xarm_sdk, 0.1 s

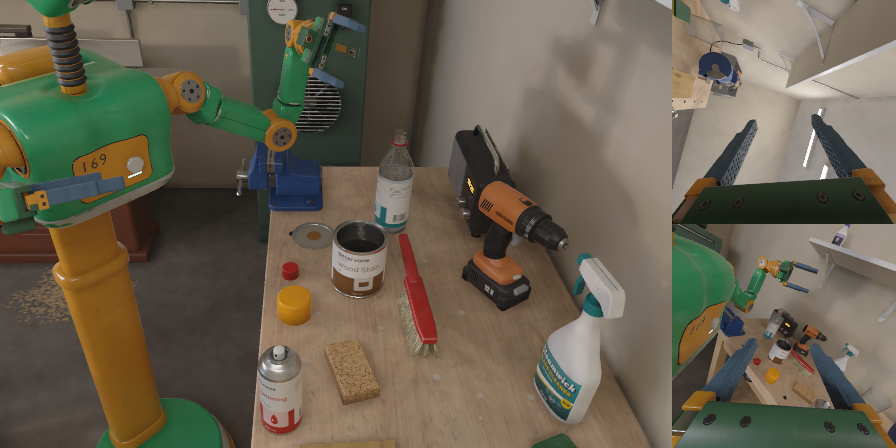R 262 -79 1232, 13 98 -14, 93 -7 37, 80. L 359 317 1340, 89 -43 16, 5 45 89, 80. Camera 944 -365 1665, -53 61 -59, 74 67 3
right.set_servo_cartesian([261.9, -78.6, 1231.9, 110.7, -67.0, 153.1])
right.set_gripper_position(850)
left.set_servo_cartesian([358.8, 316.5, 1340.0, 79.7, 25.0, 60.0])
left.set_gripper_position(850)

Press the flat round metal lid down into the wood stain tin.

right.set_servo_cartesian([261.8, -78.5, 1231.8, 110.6, -66.9, 153.3])
left.set_servo_cartesian([391.6, 315.2, 1277.9, 96.8, 20.5, 73.3])
